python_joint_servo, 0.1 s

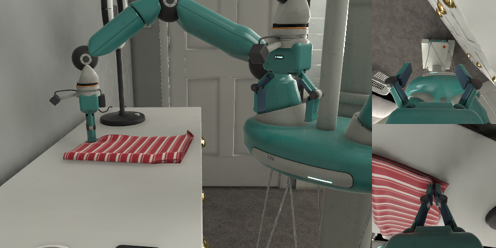R joints 34 41 76 -21 53 3, 488 -515 824, 0 0 -100, -43 -90 0, 4. L joints -28 21 115 -21 56 42, 393 71 972, 0 0 -100, 0 -100 0, 96. Torso joints 512. Camera 951 409 1127, -65 -71 -26, -73 68 -1
right.servo_j([0.595, 0.713, 1.326, -0.362, 0.932, 0.046])
right.gripper.move(0.004)
left.servo_j([-0.490, 0.368, 2.003, -0.373, 0.975, 0.732])
left.gripper.move(0.096)
torso.move(0.512)

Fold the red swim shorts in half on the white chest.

right.servo_j([0.586, 0.705, 1.329, -0.362, 0.940, 0.051])
right.gripper.move(0.005)
